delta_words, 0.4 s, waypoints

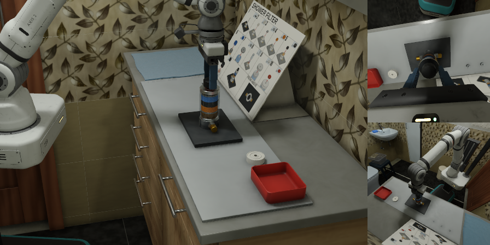R 73 580 1372, 0 100 0, -19 0 98, 50. Base. Camera 1604, 0 46 89, 100 0 0

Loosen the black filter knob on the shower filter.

R right 0 tipaway 0 close 26 B500500500
